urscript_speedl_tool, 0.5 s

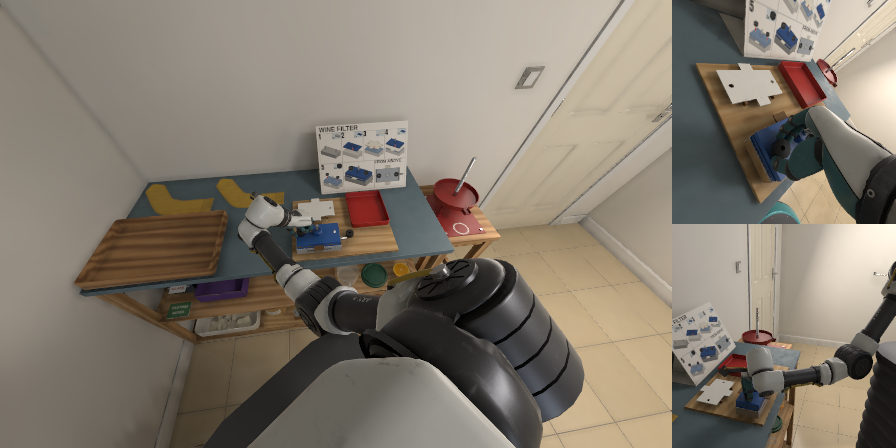R -130 646 507, 0 100 1, 76 -1 65, 25, tips 15 26 124, 24 67 125, 6 67 125, -10 40 65, -21 39 59. Base. Head -41 50. Camera 1539, 0 77 64, 100 0 0

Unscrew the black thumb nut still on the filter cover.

speedl(in_tool([-0.001, 0.001, 0.001, 0.02, 0.01, -1.10]), a=5)
rq_move(233)
set_thumb([0.001, 0.022, -0.011])
set_index([-0.002, -0.014, -0.005])
set_middle([0.001, -0.014, -0.006])
set_ring([0.000, 0.000, -0.008])
set_little([0.001, 0.002, -0.006])
set_base([0.000, 0.000, 0.000])
set_head([0.00, 0.00])
